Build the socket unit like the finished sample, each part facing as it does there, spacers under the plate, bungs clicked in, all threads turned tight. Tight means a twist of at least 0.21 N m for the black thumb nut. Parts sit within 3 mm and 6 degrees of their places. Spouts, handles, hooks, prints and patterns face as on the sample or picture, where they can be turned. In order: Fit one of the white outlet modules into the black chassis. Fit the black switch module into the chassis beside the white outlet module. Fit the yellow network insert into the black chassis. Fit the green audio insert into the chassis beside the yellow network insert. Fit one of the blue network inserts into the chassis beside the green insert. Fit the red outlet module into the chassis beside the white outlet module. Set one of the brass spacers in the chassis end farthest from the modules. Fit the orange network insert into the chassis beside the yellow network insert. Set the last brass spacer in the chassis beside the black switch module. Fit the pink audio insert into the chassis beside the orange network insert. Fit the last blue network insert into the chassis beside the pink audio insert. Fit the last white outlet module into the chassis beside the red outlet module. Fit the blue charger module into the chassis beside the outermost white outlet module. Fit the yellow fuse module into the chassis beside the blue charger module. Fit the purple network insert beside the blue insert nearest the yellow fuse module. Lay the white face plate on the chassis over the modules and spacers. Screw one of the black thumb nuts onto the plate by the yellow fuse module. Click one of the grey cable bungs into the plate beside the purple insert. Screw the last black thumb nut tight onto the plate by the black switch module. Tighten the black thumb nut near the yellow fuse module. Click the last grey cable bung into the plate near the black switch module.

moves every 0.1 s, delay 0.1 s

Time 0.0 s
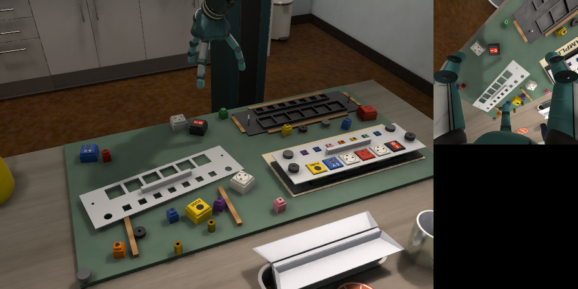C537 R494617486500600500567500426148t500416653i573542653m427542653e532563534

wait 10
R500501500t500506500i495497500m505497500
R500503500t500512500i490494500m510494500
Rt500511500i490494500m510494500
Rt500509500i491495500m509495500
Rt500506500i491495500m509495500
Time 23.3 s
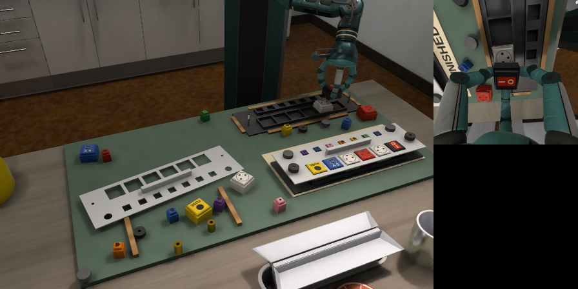C537 R593654522496600499523502597041t500470652i529517652m481511650e541582566

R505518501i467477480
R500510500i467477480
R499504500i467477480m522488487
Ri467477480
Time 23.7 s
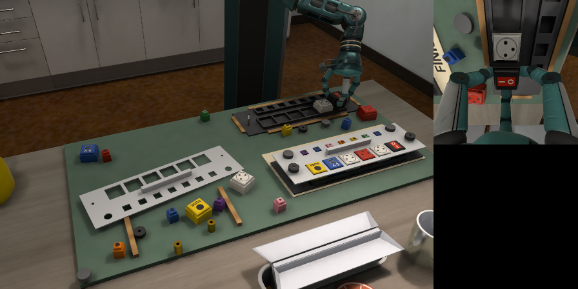C537 R597662523496600500515501599041t500470652i529517652m481511650e545581565

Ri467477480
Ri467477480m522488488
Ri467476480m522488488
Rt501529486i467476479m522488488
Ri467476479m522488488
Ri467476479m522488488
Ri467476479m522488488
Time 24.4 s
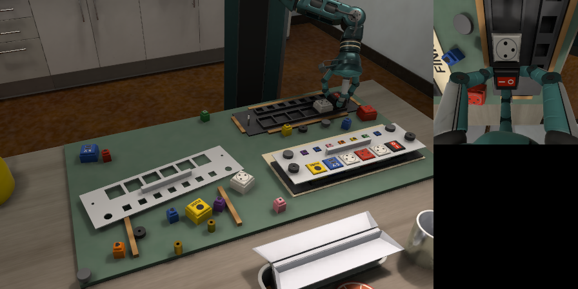C537 R597662523497600499515501599041t500470652i529517652m480511650e545581565

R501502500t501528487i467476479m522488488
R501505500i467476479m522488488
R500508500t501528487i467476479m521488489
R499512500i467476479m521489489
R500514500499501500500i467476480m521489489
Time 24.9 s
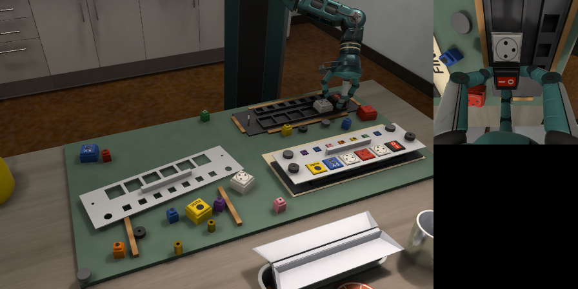C537 R597664523497600499515501599041t500470652i529517652m480511650e546581565

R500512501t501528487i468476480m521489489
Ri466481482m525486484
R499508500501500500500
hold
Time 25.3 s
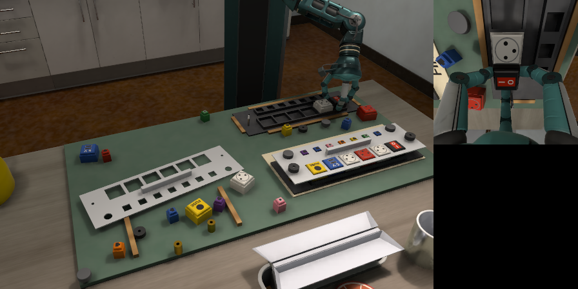C537 R598665523496600498516502599040t500470652i529516651m481511650e548580564

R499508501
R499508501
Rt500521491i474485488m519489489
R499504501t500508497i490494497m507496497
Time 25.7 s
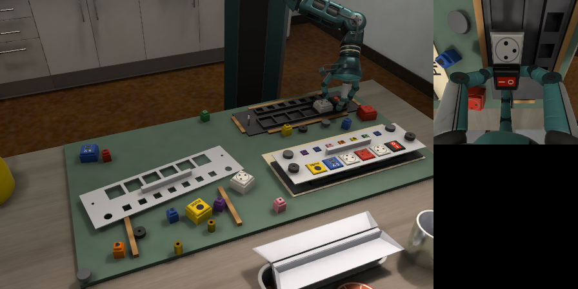C537 R598666523496600499516502599040t500470652i529517651m481511649e548580564

R499500501t500499500i500500501m500500501
R499495500t500499500i501500500m499500500
R498489499500501500500t500499500i501501500m499501500
R491479494500505500500t500499499i501501499m499501499
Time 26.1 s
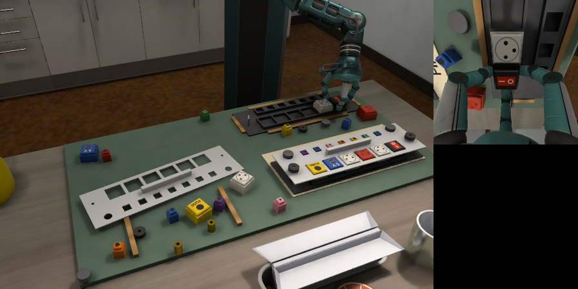C537 R598665523496600499516501599045t500467652i530518652m479512651e547581565

R481473487499510499500t500495500i504502500m494504500
R465481475499519499500t500494500i505503500m489506501
R453493465500527499500i503502500m490506502
R446500459500532499500i500500501m493504502
